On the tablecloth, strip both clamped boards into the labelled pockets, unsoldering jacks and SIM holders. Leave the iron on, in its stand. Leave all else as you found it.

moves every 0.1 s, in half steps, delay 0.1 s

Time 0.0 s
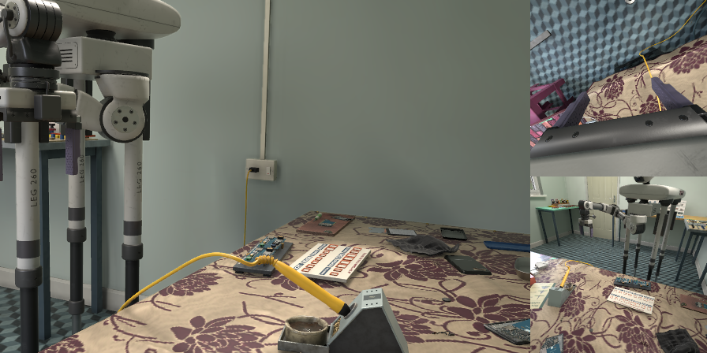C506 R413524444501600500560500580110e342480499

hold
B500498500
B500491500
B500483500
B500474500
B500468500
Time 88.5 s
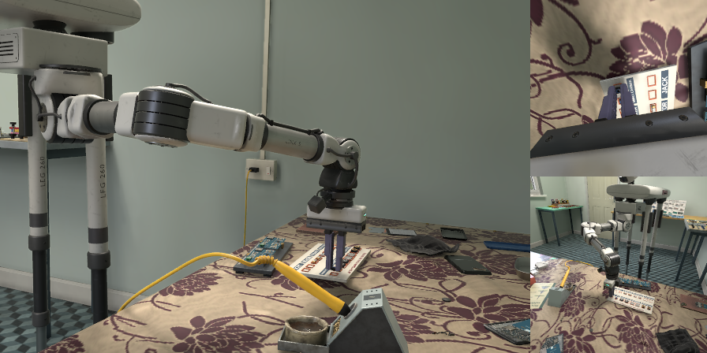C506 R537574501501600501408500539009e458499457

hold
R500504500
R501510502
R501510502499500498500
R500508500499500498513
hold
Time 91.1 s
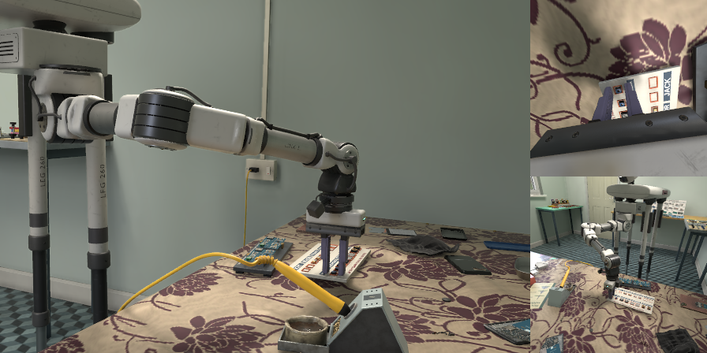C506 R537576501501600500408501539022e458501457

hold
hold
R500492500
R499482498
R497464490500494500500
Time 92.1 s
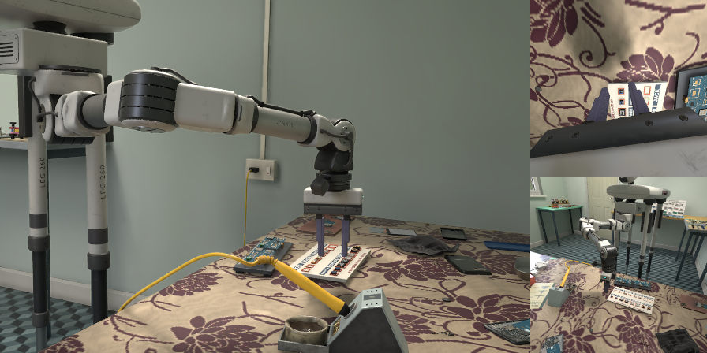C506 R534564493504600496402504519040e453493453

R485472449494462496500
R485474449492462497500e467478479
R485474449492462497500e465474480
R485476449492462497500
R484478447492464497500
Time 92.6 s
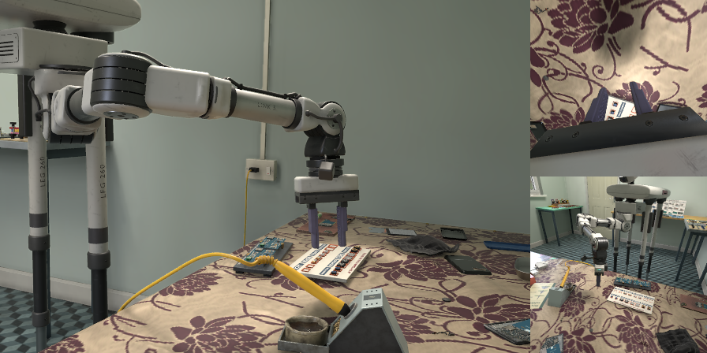C506 R530556480509599492402508484040e444488447

R484480447491464496500
R483482448491462496500
R484484447492462497500
R484486447494462496500e457492482
R484488447494462496500
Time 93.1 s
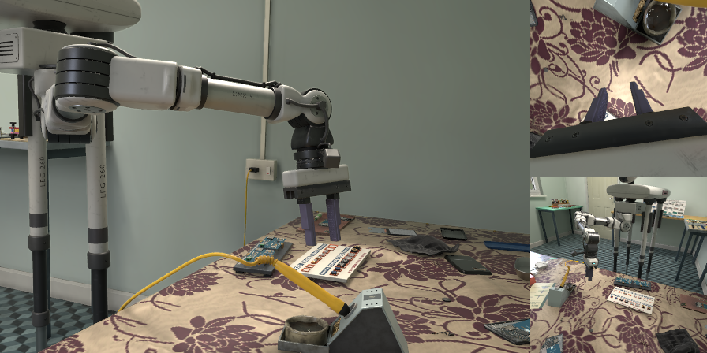C506 R526551466516598489413509451040e433486441

R482490446492464497500
R484492446492464497500
R484494446492462497500
R484494446494462496500
R484496446493462495500e455504487
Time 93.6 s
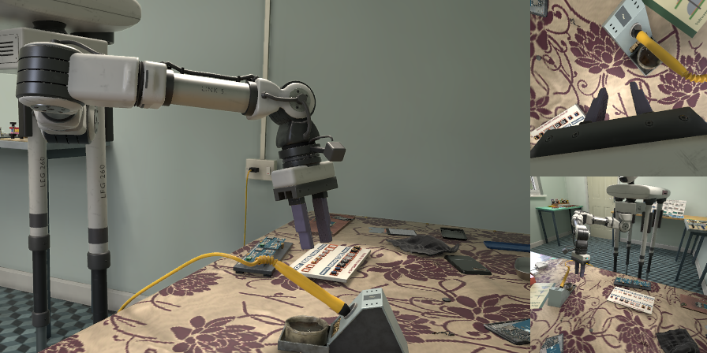C506 R522549452523597489435507424040e421487437

R483498444491462496500
R483500444492462497500
R484500446492464497500
R484500450494466496500
R487500457494470496500
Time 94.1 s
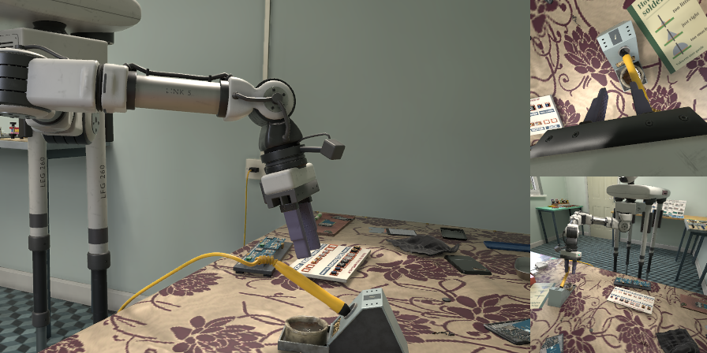C506 R517548438530595491464503407040e410489434

R490500467495478498500e480504497
R494500479497486499500e486498498
R496500488499492498500
R499500494500496500500
hold
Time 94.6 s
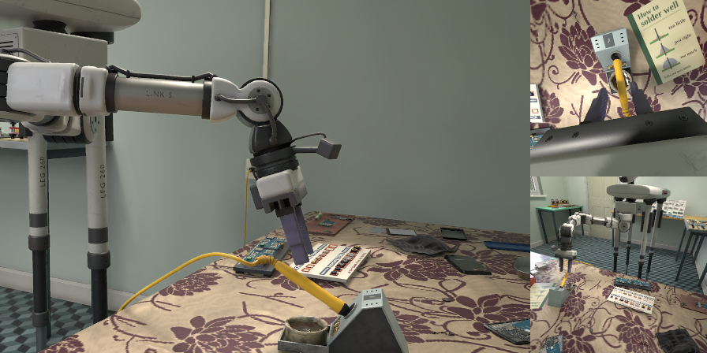C506 R515548431533594493479500402040e405491433

hold
hold
R502506499
R506514499
R513528495499500498500
R520540494
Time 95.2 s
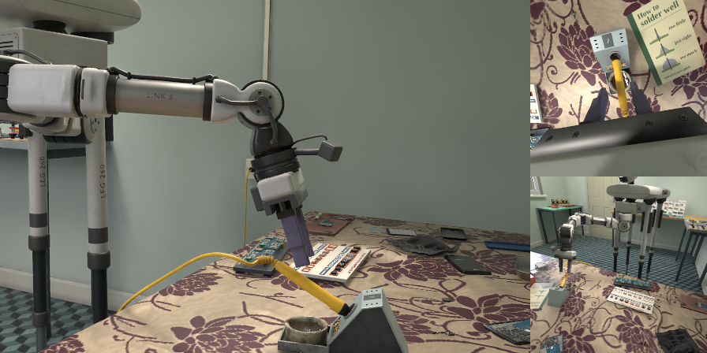C506 R516550430533594493479500402040e406492433

R521548494
R520548494
R516540496e514516502
R510530497
R506516499
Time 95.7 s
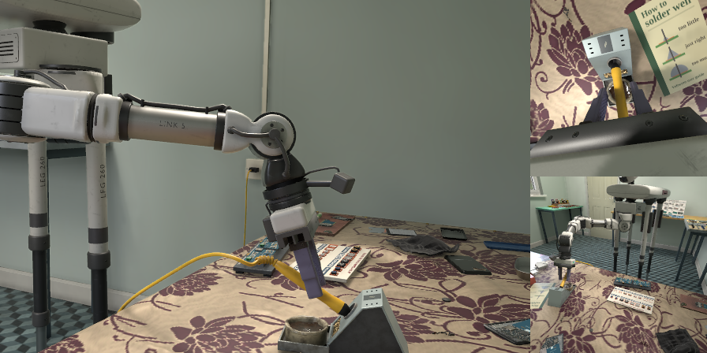C506 R521561429533594493479500402040e410498433

R504510498
hold
hold
R501500502500500500460
hold
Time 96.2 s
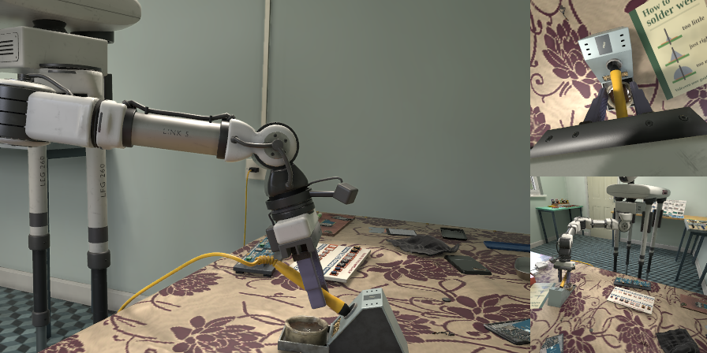C506 R522563429533594493479500402040e411499433

R500500500
hold
hold
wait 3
R494496501
R486492503
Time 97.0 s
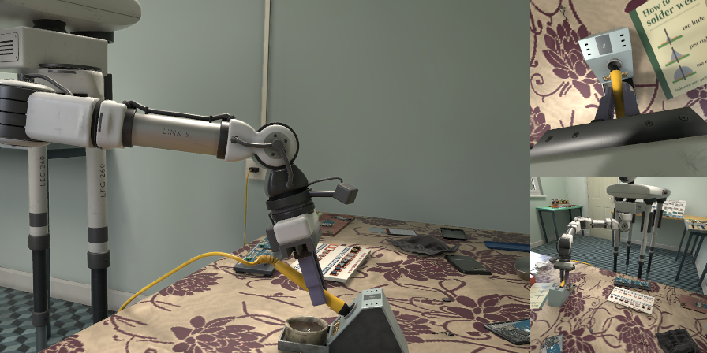C506 R522563429533594493479500402016e411499433

R471484506
R458476510
R449470510
R447468511e452474498
R447470511
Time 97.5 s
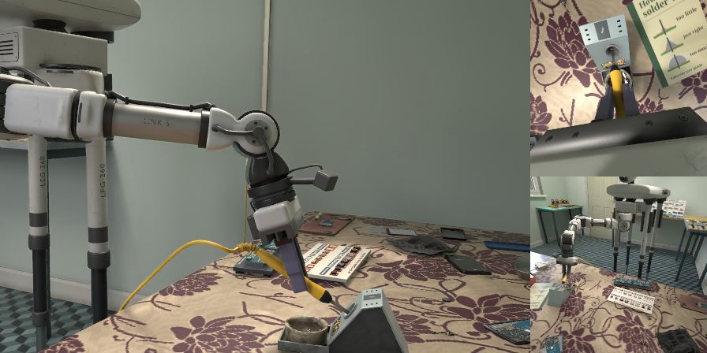C506 R513559431534594493479500402016e403497432

R450470512
R458476510
R470482506
R481490503
R489494501
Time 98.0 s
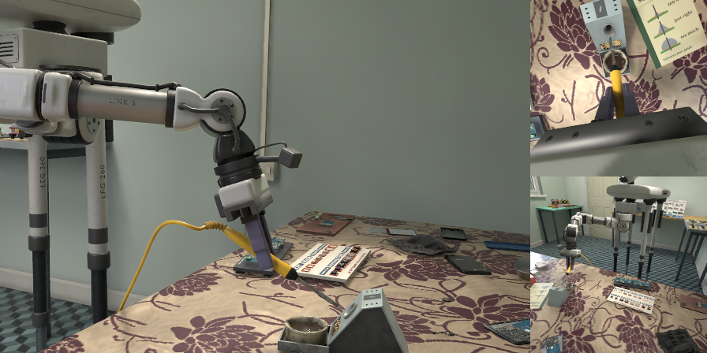C506 R502552433534594493479500402016e391492432

hold
R498498501
hold
hold
R494496501
R487490505501500502500
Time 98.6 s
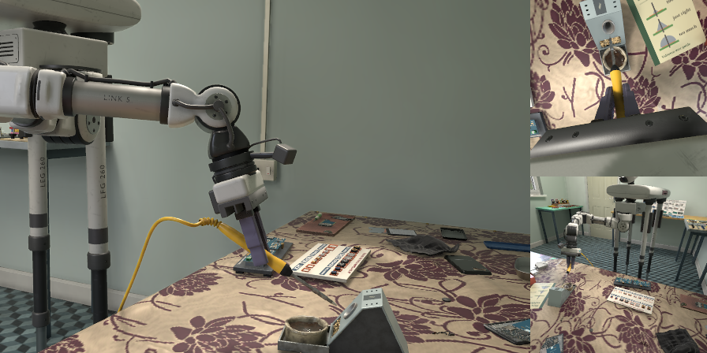C506 R500551434533594493479500402016e390492432

R473480523500500504500e484478504
R464474543501500506500e479466506
R463476573502500508500
R470484596503500510500
R481490608503500510500
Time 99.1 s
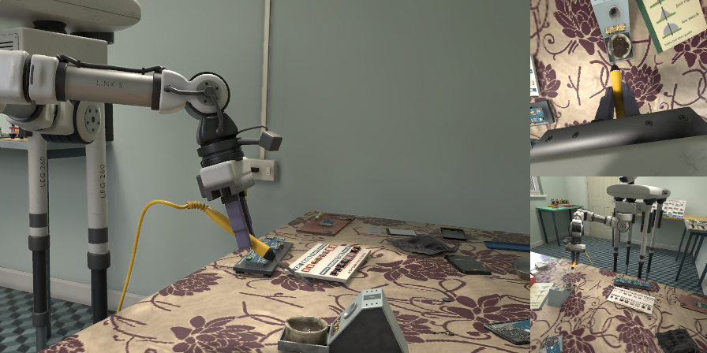C506 R493546442530595493479500402016e386486433

R486496610502500508500e533472503
R489496611502502508500e543468505
R489496611502502508500e550470506
R489498611504500507500e556476508
R491498610504500507500
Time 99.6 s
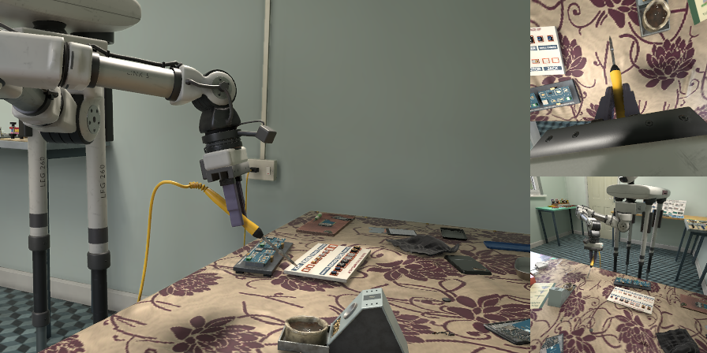C506 R490544471523597494478499403016e395479434

R491496610503500510500
R489496611503500510500
R489496611502500508500e583478523
R489498611502500508500e593498524
R490498613504502507500e601518527
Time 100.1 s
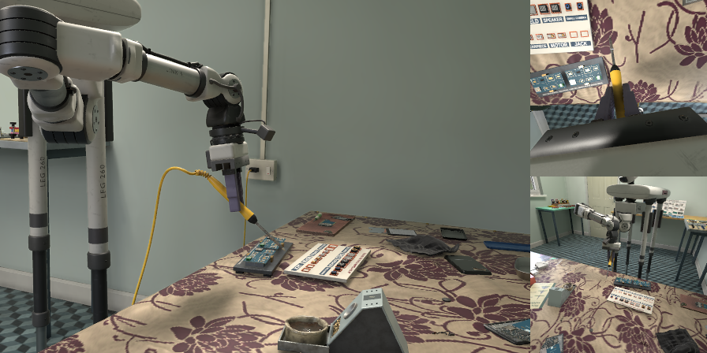C506 R487544500516599496478500403016e414474438

R492498612504502507500
R491496610502500508500
R489496611502500508500
R489496611502500508500e593484567
R491496610504500507500e587486575
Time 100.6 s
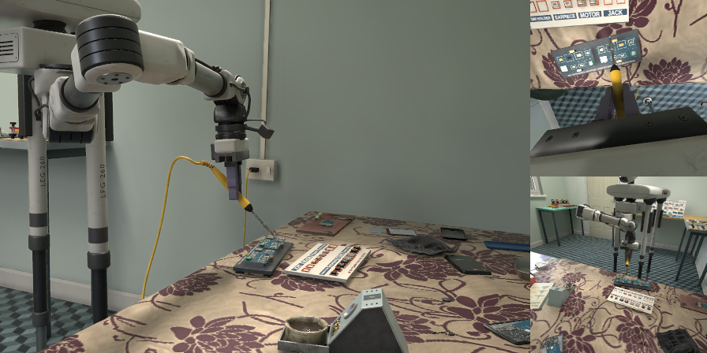C506 R484543530509600497477500403016e441475449

R491500610504500507500e584492581
R492504607504502507500e579498585
R492510598502502508500e570502581
R495516583503500505500e556508570
R500522556502500504500
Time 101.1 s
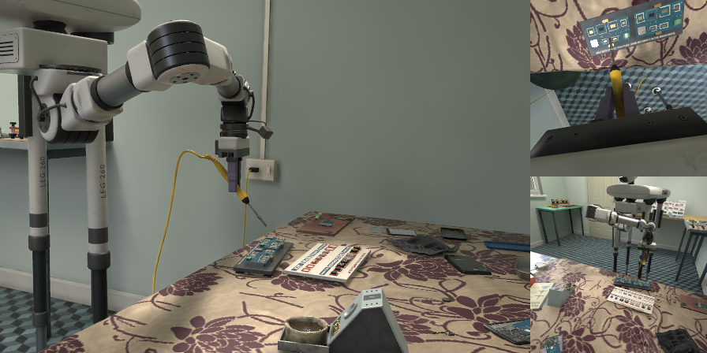C506 R482544558502600499476499403016e463472470

R501522533
R501516515
R502510504
R502506499
hold
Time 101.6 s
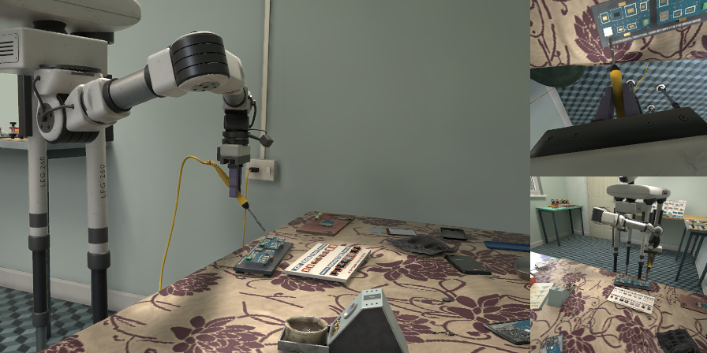C506 R482549566500600500476500403016e469475478

hold
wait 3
R498504501
R496510500
R497510499
R500506500
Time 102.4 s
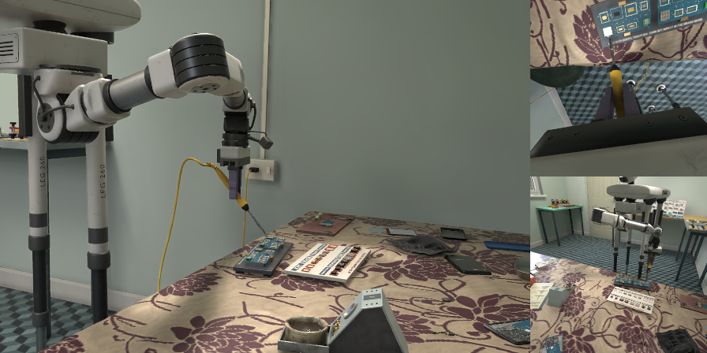C506 R482550566500600500476500403016e470476477

R500504500
hold
R500502500
hold
hold
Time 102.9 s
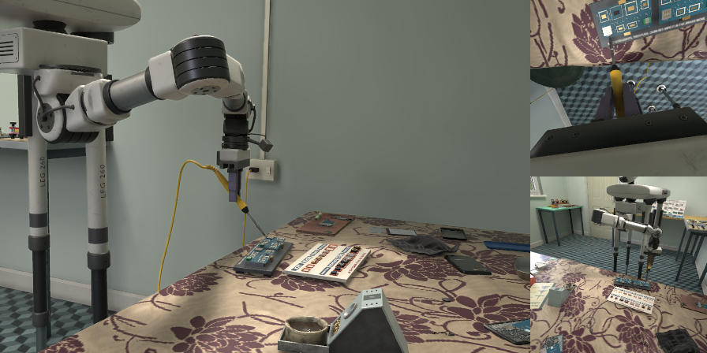C506 R482551566500600500476500403016e470477477

hold
hold
hold
R500502500
hold
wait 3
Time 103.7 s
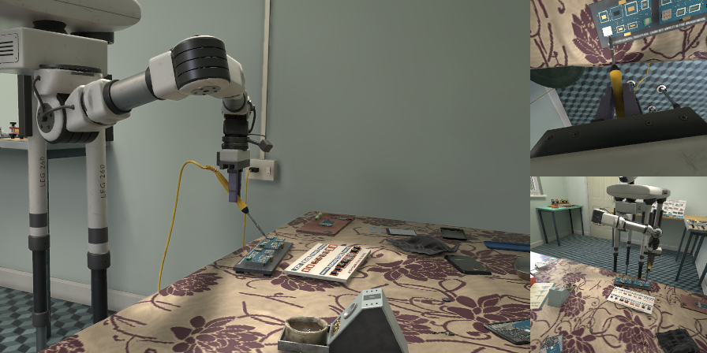C506 R482551566501600500476500403016e470477478

R497502499
hold
hold
R500502500
hold
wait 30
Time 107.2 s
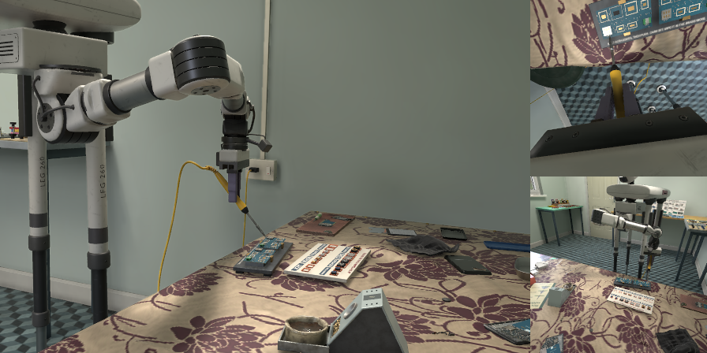C506 R481551566501600500476500403016e470477478

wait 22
R502500504
R501498506
R501500506
R502502504501500502500
R501502502
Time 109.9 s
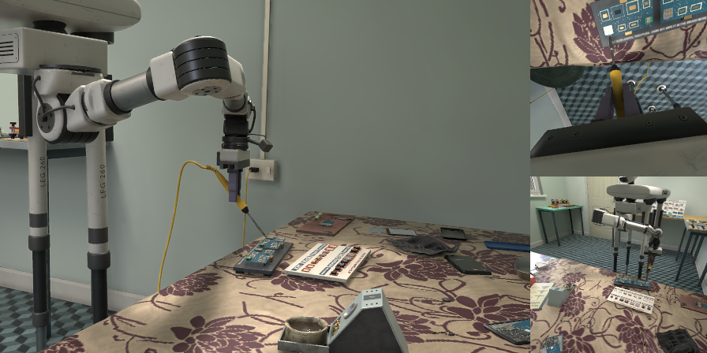C506 R482551567500600500476500403016e470477478

hold
hold
hold
hold
hold
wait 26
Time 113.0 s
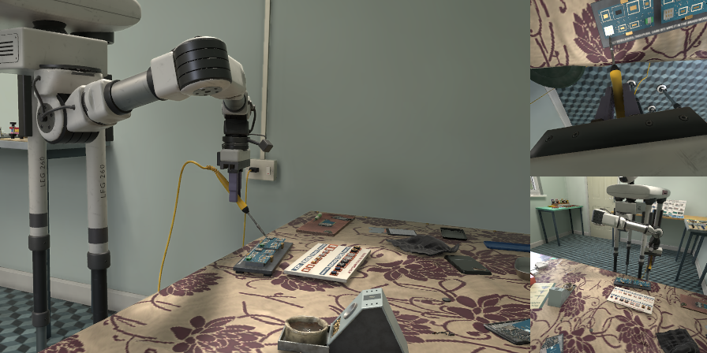C506 R482551567501600500476500403016e471477478

hold
R499500498
R500498496
R503498496
R505498497
R505498497
R505500497
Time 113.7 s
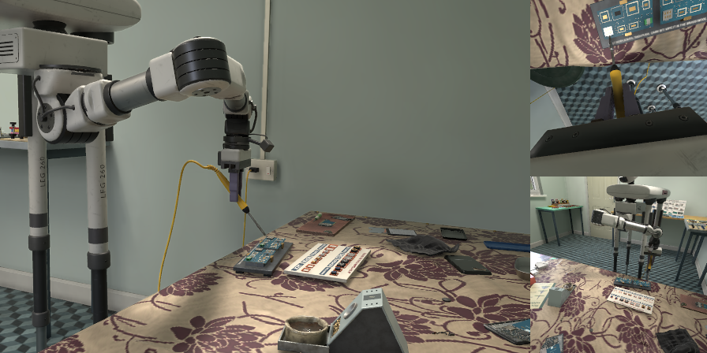C506 R482551567500600500476500403016e470477478

R504500500
R501498502
R494494501e497488504
R489492501
R490492503
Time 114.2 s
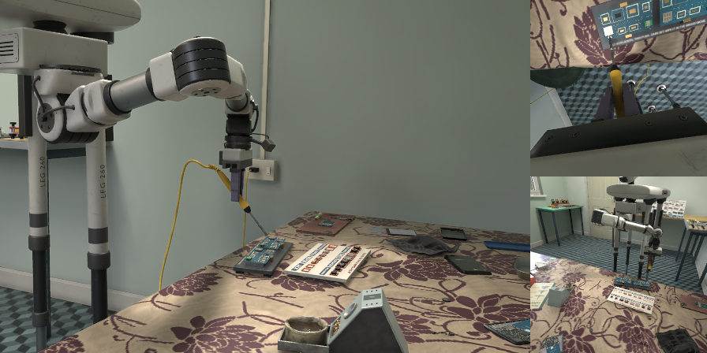C506 R483551566500600500476500403016e470477478

R495494503
R498496501
hold
hold
R499500494
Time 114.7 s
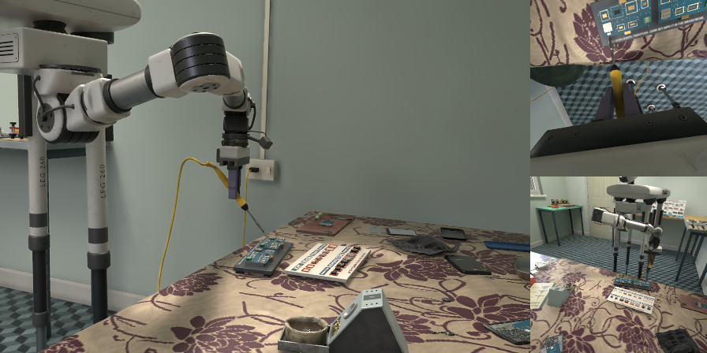C506 R481549567500600500476500403016e470475478

R496500484
R491498464
R486498446
R484498434e454494440
R484500434
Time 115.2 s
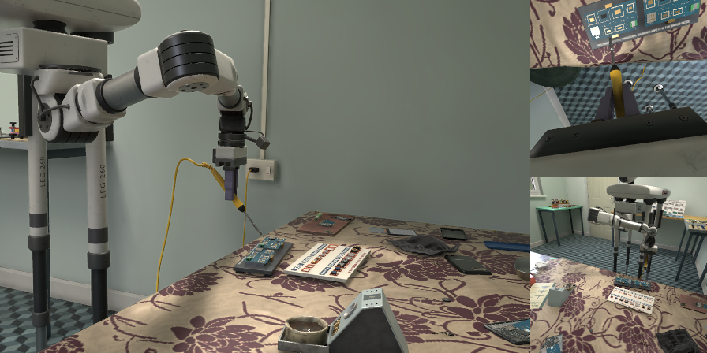C506 R479549558500600500476500403016e465476471

R488500446
R492502462
R496504479
R499506489
hold
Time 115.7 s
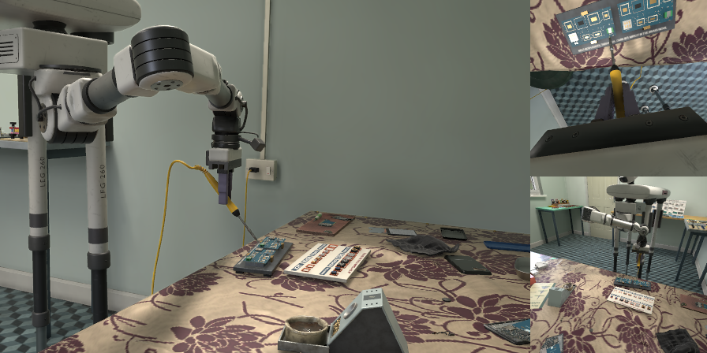C506 R477550548500600500476500403016e456476460

hold
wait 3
R503502501
R504506500
R502506499
R500506500
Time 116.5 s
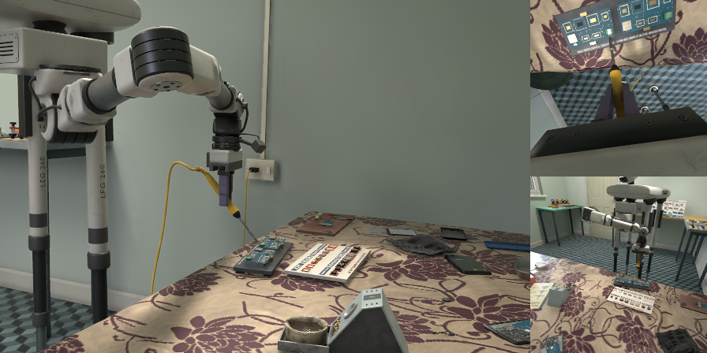C506 R477551547500600500476500403016e456476460

hold
hold
hold
hold
hold
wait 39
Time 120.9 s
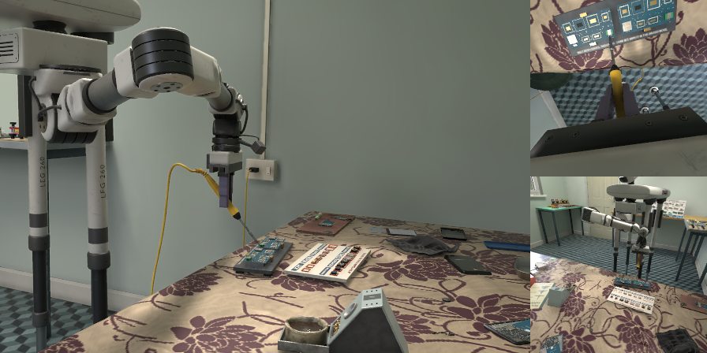C506 R478551547501600500476500403016e456477460

hold
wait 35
R498500496
R497498495
hold
R499502498
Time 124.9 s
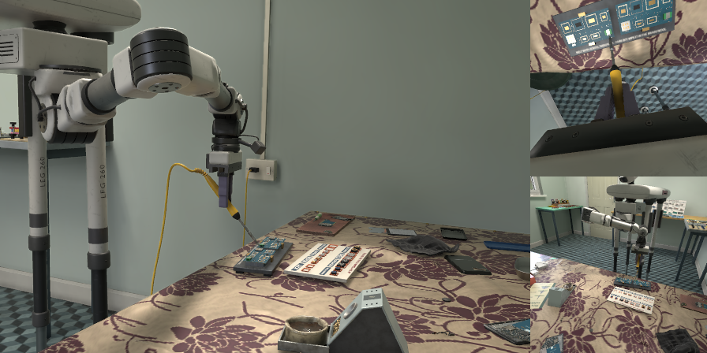C506 R477551546500600500476500403016e456477460

hold
hold
hold
hold
hold
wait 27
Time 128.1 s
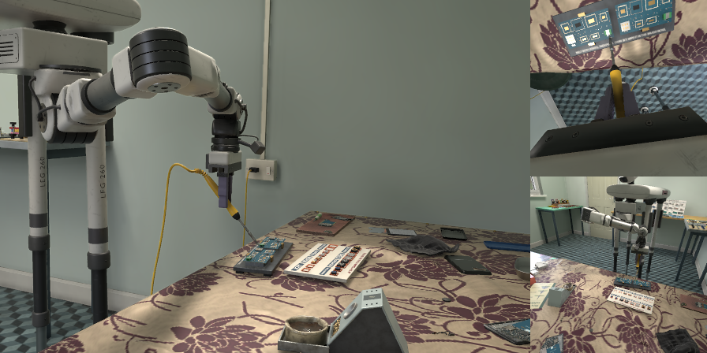C506 R477551546500600500476500403016e455477459

hold
R500500500
R501498502
R505496502
R507498501
R506500499
R506500499
